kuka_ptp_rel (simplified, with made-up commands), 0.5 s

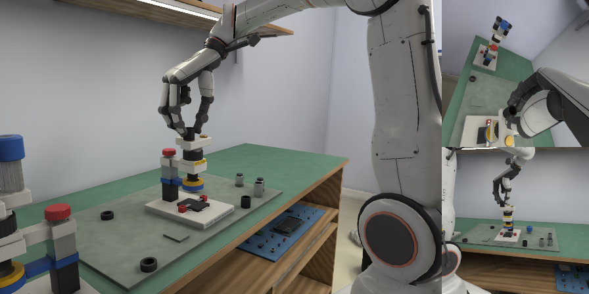R joints 5 7 88 6 102 -124, 549 91 248, 1 1 -100, 11 99 1, 20, tips 21 45 177, 34 87 179, 9 85 177, -15 60 83, -31 59 75. Torso joints 328. Base. Camera -117 462 359, 80 -56 -21, -57 -82 1

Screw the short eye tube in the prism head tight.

PTP_REL {A1 -3.19, A2 -14.41, A3 15.48, A4 3.99, A5 -31.85, A6 49.47}
GRIP(3.9)
SET_thumb({thumb_x 0.8, thumb_y 4.3, thumb_z -1.1})
SET_index({index_x 0.0, index_y -1.2, index_z -0.5})
SET_middle({middle_x 0.0, middle_y -3.0, middle_z -1.5})
SET_ring({ring_x 0.4, ring_y 1.0, ring_z -2.9})
SET_little({little_x -0.4, little_y 0.6, little_z -2.6})
